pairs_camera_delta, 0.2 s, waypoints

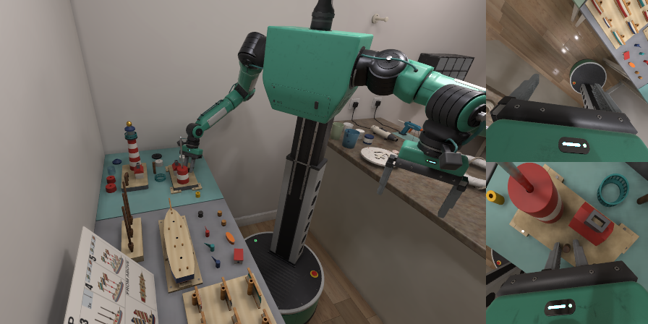R -289 39 1371, -20 96 19, -92 -26 31, 25. L 369 82 571, -7 86 50, -82 -34 46, 110. Base. Camera 782, 7 -86 -50

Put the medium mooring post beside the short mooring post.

R: position x=+1 y=-3 z=-1 | L: position x=+0 y=+0 z=+0 rotation rx=-0.1 ry=+0.0 rz=+0.0 | base forward=+0 left=+0 turn_left=+0.0
